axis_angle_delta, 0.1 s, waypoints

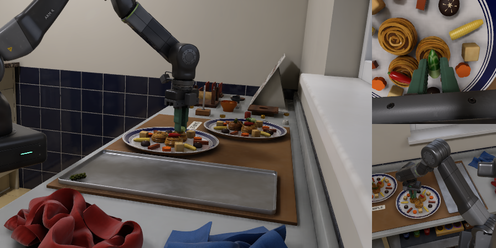R 377 467 59, 0 0 -100, 7 100 0, 17. Base. Camera 1138 -518 356, -59 78 -22, 79 61 6

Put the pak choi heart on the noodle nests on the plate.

position: 0.0 0.0 -0.4; rotation: 0.09 -0.12 -0.99 0.2; gripper: 2.7
base: 0.0 0.0 0.0
